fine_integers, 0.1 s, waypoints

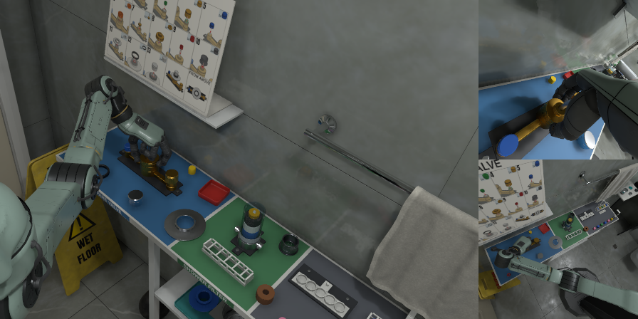R 669 406 61, 2 -3 -100, 57 -82 3, 49, tips 12 20 148, 33 88 150, 8 88 150, -14 51 68. Camera 7 -450 988, 61 47 -64, 68 -72 12
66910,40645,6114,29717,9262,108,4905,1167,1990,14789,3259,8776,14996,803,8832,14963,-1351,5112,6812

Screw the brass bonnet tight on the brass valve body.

67008,40722,6015,29807,9075,113,4995,1167,1890,14789,3259,8876,14996,802,8932,14963,-1347,5041,6855
